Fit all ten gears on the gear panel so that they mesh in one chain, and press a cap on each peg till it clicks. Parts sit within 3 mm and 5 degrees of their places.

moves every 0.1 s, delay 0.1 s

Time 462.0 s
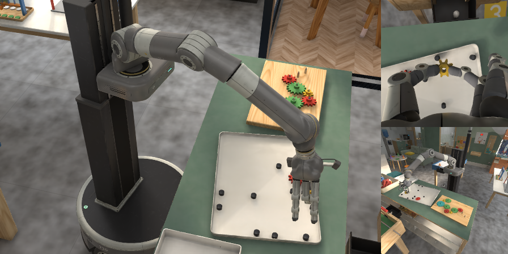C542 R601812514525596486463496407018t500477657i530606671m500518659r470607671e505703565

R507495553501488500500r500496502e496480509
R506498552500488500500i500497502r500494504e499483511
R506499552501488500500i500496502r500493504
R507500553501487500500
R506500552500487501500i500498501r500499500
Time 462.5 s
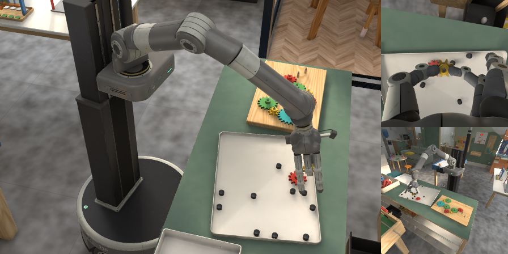C542 R605810544527596492486496401018t500477657i530600675m500518659r470600674e504693572

R506500552500488501500i500498501r500499500
R507500554501488500500r500498501
R506500553501488500500
R506500552501487500500m500493498r500497501e505496510
R507500552500487500500e506498510
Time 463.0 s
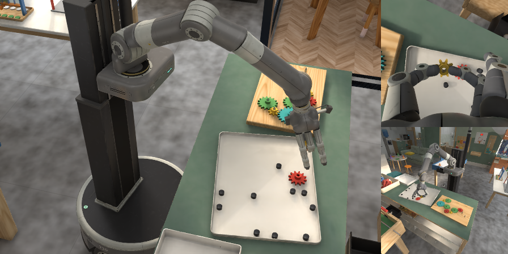C542 R609810573528596499510496401018t500477657i530598675m500518659r470598675e508689579

R506500552500488500500
R506499553501488500500i500499500r500498501
R506500553501488501500
R506500552500488501500
R507500553500487500500i500498501
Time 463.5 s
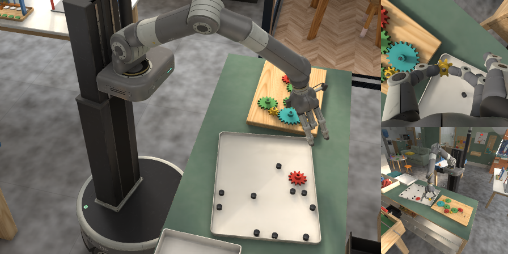C542 R612811602527596505533496406018t500477658i530597676m500518660r470595676e513688588

R507499553501487500500e511504513
R506500552501488500500e512506513
R506500552500488500500e512506515
R506500554500488499500
R506500553500488499500
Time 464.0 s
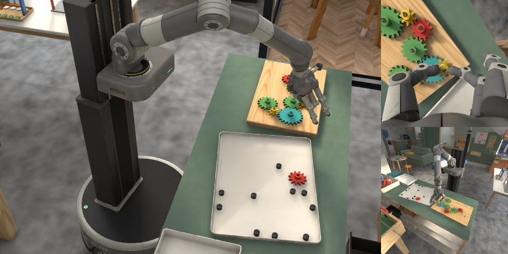C542 R616810631525596512554496416018t500477658i530595676m500518660r470595677e520690597

R506500552501488500500
R507499552501487500500
R507500552500487500500
R506500553500488500500e515514522
R506500553500488499500e514515523
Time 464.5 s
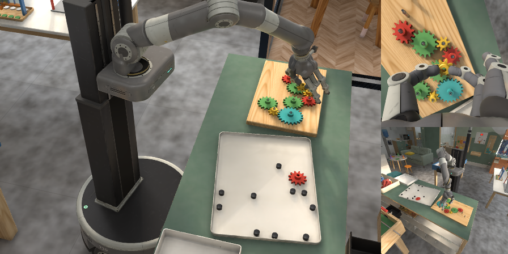C542 R620811661521596518573497431018t500477658i530595677m500518660r470595677e528697609

R506501552500488499500e514516525
R506501552500488500500
R506503551500488500500
R505506547500489499500
R504509539501491499500
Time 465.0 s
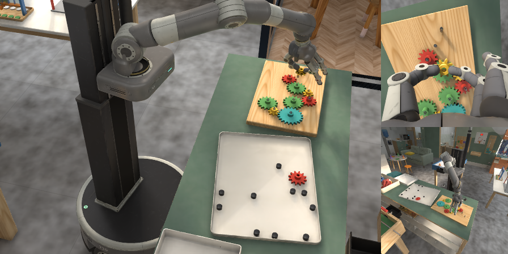C542 R623812689517596522586496450018t500477658i530595677m500518660r470595677e535707624

R504511530501493500500
R503513519500496500500
R501512510500498499500
R500507503
R500502500
